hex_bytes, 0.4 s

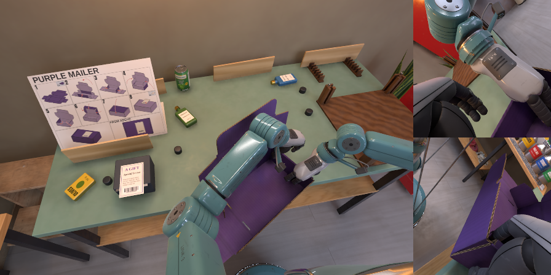R 291 694 327, 3 98 19, -91 10 -40, 8, tips 16 39 123, 21 59 124, 4 66 125. L 233 606 378, -1 99 15, -92 5 -39, 52, tips 15 -13 124, 21 -80 125, 4 -81 126. Base. Camera 1517, -3 81 59, 100 4 0

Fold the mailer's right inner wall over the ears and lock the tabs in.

83180A80381F8178CDFFF80080080080080080080080080080A7F87FE80E80686674C800800800800800800800800800800800800
